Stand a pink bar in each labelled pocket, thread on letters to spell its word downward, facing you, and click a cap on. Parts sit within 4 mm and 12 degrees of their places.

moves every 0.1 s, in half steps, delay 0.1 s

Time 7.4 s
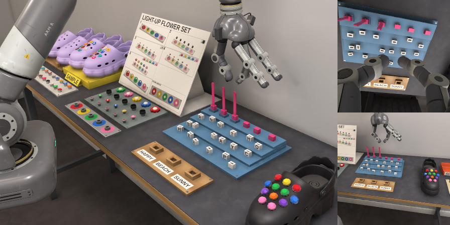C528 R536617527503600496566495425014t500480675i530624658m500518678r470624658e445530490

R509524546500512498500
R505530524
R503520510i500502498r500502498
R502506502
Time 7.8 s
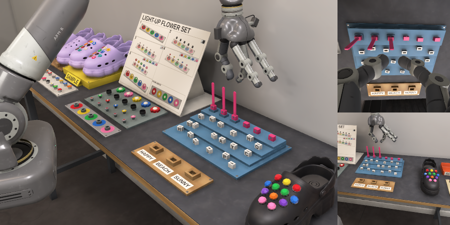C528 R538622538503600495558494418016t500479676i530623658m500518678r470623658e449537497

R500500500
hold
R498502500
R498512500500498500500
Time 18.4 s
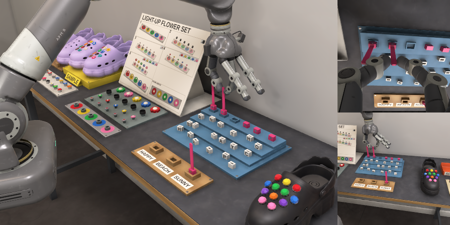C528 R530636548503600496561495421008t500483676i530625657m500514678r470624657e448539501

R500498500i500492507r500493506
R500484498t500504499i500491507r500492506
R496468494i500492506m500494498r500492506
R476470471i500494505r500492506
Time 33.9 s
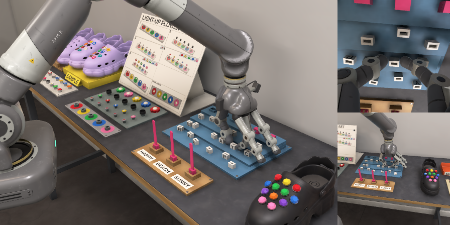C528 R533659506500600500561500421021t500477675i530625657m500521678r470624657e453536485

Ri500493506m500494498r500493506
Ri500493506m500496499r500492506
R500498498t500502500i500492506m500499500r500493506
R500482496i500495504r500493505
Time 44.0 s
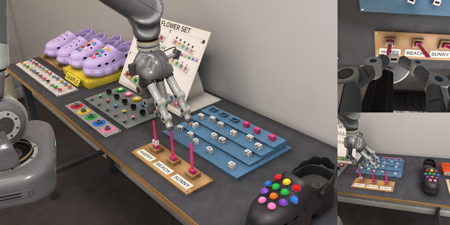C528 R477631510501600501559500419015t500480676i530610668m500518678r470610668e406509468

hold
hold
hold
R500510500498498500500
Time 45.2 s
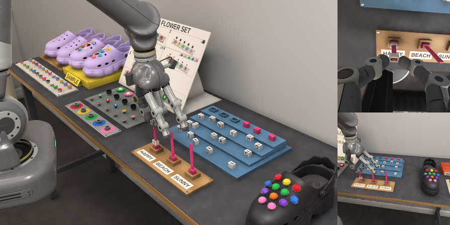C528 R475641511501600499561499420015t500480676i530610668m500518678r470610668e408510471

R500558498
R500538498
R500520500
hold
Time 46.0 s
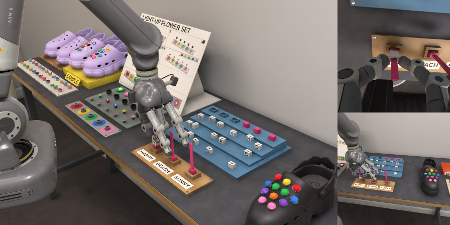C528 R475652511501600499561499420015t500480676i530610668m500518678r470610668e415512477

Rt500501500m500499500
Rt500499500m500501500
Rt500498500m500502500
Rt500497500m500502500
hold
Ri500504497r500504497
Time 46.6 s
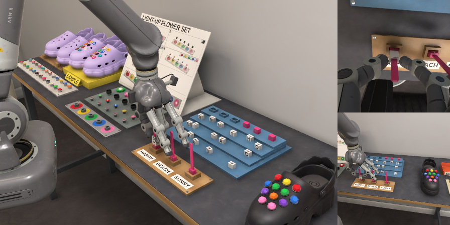C528 R475652511501600499561499420019t500478676i530610668m500520678r470610668e415512477

Rt500499500i500509494m500501500r500509493
R500496500i500510493r500511492
R500482500i500509493r500509493
R500464500i500506495r500506495
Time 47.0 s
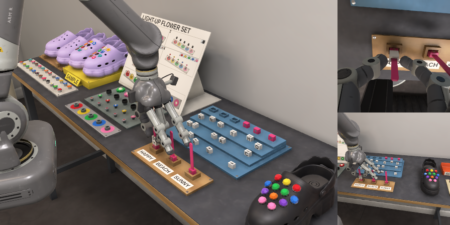C528 R475651511501600499561499420021t500477676i530619662m500521678r470620661e415512477

R500436500500502500500
R502416500500504500500i500502498
R514412503500504500500r500501499
R531424508500506502500i500501499
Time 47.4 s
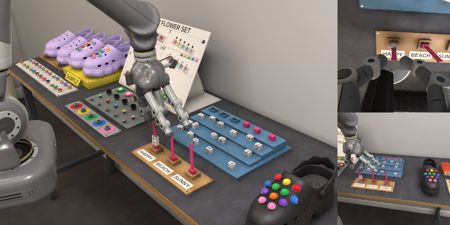C528 R476636511502600499559499419021t500477676i530624658m500521678r470624658e408509471

R557472515500506502500
R579520519500506502500
R587548521500508502500
R587554521500508500500
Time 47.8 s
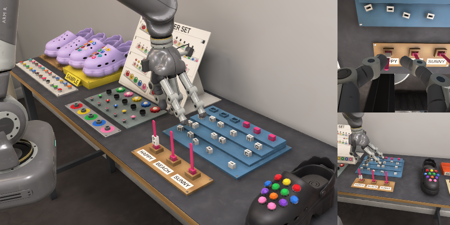C528 R489633515500600499555500417021t500477676i530625657m500521678r470624657e413511474

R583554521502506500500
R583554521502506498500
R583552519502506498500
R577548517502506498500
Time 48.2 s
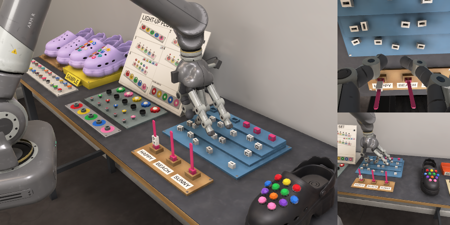C528 R507645520499600500551500414021t500477676i530625657m500521678r470624657e430520485

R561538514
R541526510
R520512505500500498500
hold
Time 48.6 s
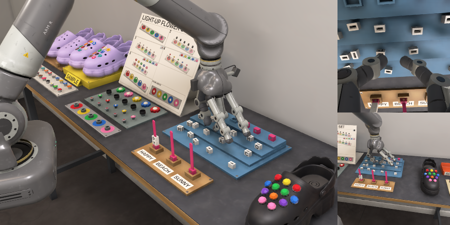C528 R519652522499600500549500413021t500477676i530625657m500521678r470624657e442529491

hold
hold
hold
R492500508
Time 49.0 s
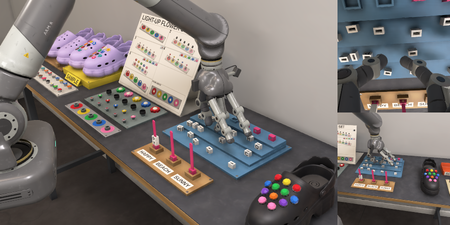C528 R519652522500600500549500413021t500477676i530625657m500521678r470624657e443529491

R483500519500498500500
R474500530500496500500
R470500536500496500500
R474500532
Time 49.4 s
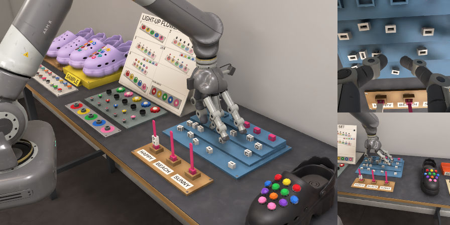C528 R515652527500600500551500414021t500477676i530625657m500521678r470624657e441529492

R481500521500498500500
R490500509
R496500502
hold
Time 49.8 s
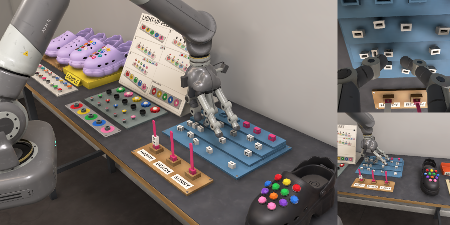C528 R512652531500600500552500415021t500477676i530625657m500521678r470624657e439528494

hold
R502506496
R504512494
R504518496
R502518498
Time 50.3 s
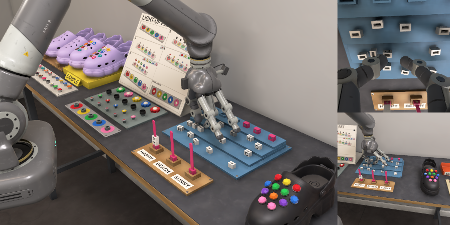C528 R512654530500600500552500415021t500477676i530625657m500521678r470624657e439528494

R505512490
R511504481
R515500477
R513498481t500499500
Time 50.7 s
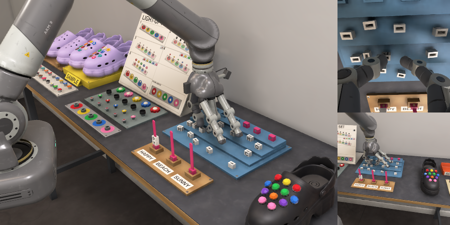C528 R514656528500600500552500415021t500477676i530625657m500521678r470624657e441529494

R506490494
R498484506
R493484518
R493488522
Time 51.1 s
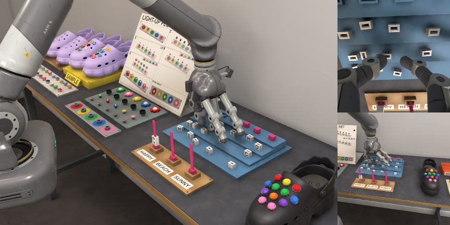C528 R515654527500600500552500415022t500476676i530625657m500521678r470624657e441529493

R497494514
hold
hold
R500506502
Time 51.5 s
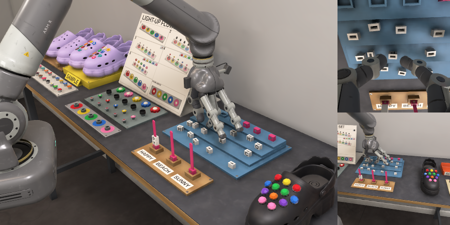C528 R514653530500600500552500415022t500476676i530625657m500521678r470624657e440529494

R498514504
R498524502
R500528500
R500522500
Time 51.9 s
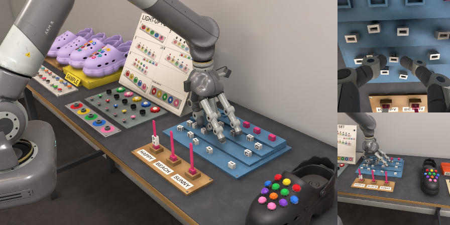C528 R514657530500600500552500415022t500476676i530625657m500521678r470624657e442531495

R500516500
hold
hold
Rt500504500m500496500
Rt500505500m500495500
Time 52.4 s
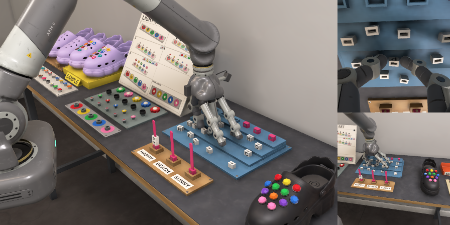C528 R514659530500600500552500415022t500476676i530625657m500521678r470624657e443531495

Rm500495500
Rt500501500m500499500
Rt500502499i500497503m500496498r500497503
Ri500494505r500494505
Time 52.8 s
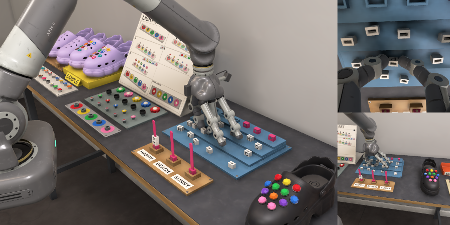C528 R514659530500600500552500415016t500479676i530625657m500518678r470624657e442531495

R500500498500498500500t500503499i500493506m500495498r500494505
R498484496500490500500i500492506r500495504e497490486
R492468494500480500500i500492506m500496499r500495504e489482477
R477462491500456500500r500495504
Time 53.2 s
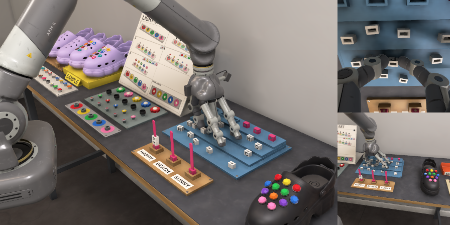C528 R514658530500600500555500416015t500479676i530618663m500517678r470618662e442530494

R465468484500430500500
R465472482500420500500
R467478482500420500500i500498501
R469480484500420500500
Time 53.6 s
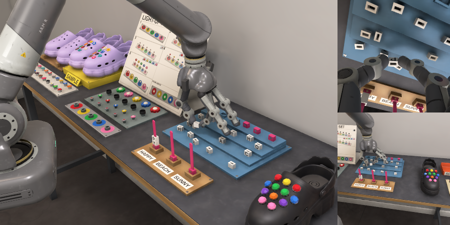C528 R507650527500600500590500456015t500479676i530612667m500517678r470614666e436523484

R471482486500420502500
R471482486498420502500
R473484486498420500500
R473484488500420500500
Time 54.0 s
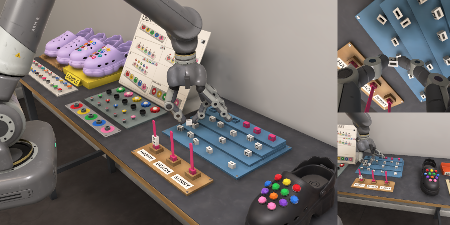C528 R501647524500600500600500509015t500479676i530610668m500517678r470614666e433520480

R475484485500420502500
R475484485500420502500
R473484488500420502500
R473484488500422500500
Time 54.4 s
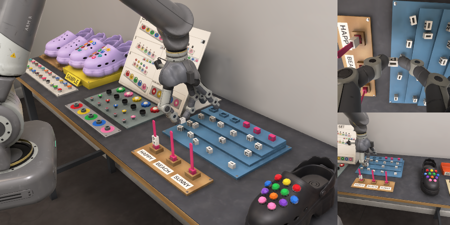C528 R495643521500600500576500565015t500479676i530610668m500517678r470614666e429517474

R473484486500422500500
R471482486498420500500
R471482486498420500500
R471482484498422502500
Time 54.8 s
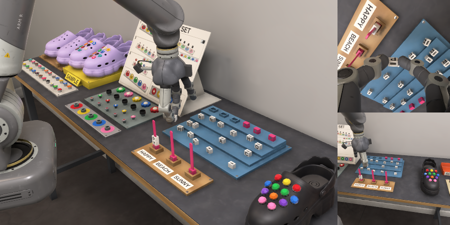C528 R488639517500600500517500599015t500479676i530610668m500517678r470614666e422513468

R469480484500422502500
R465478482500420500500
R461476480500424500500
R461476480500446502500
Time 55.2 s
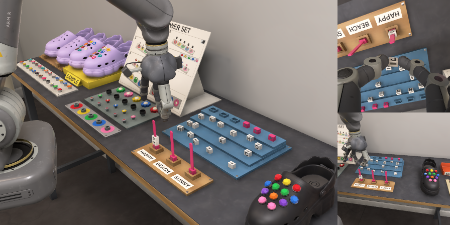C528 R481634514501600500458500591015t500479676i530610668m500517678r470614666e412510465

R467480484498470502500
R481488491498488500500
hold
hold
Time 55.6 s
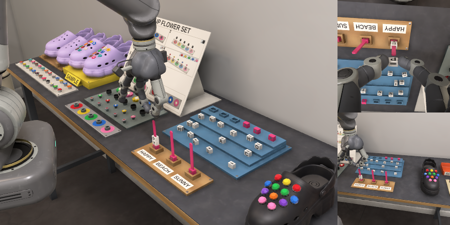C528 R475631511501600500440501580015t500479676i530610668m500517678r470614666e406509464

hold
R500510500500504502500
R500518502500506502500
R500522502
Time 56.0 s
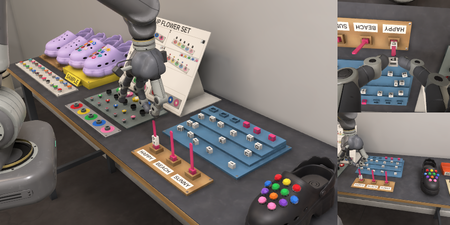C528 R475631511500600499441500581015t500479676i530610668m500517678r470614666e407509464

R500518500
R500516498
R500518498
R500528500
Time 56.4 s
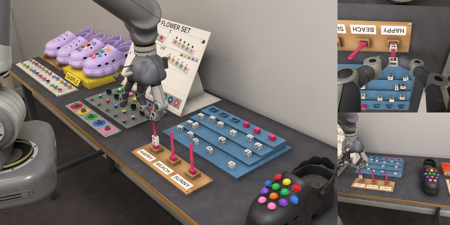C528 R475636511499600499442500582015t500479676i530610668m500517678r470614666e410509464

R500540500
R500546500
R500544500
R500530500
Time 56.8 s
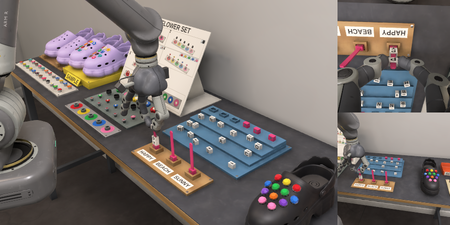C528 R475644511499600499443500582015t500479676i530610668m500517678r470614666e416511465

R500516500500500498500
R500508500
R500502500
hold
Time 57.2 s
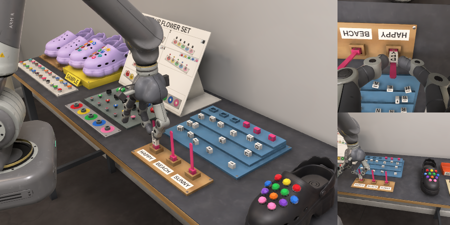C528 R475649511500600499443501582015t500479676i530610668m500517678r470614666e419512466

hold
Rm500497499
Rt500501500m500499500
Rt500499500m500501500
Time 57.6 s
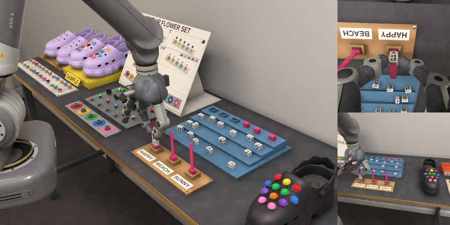C528 R475649511500600499443501582015t500479676i530610668m500517678r470614666e419512466

Rt500498500m500502500
Rt500497500m500503500
Rt500497500
Rt500499500i500505497m500503500r500504497
